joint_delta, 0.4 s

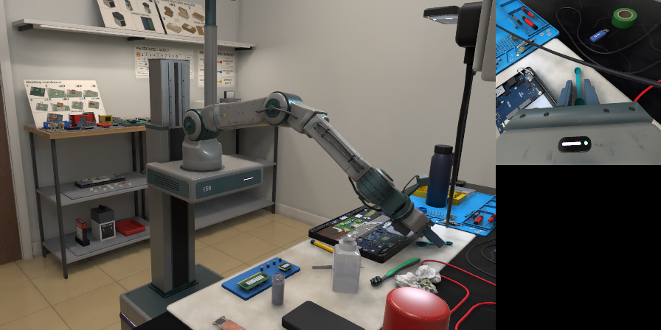R joints -2 72 -8 51 74 46 80, 855 119 20, 48 61 -64, 79 -62 0, 22. Torso joints 439. Base. Camera 1150 -848 409, -69 69 -23, 70 71 2

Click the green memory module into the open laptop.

R501426488604529510453500 T501 B500500500
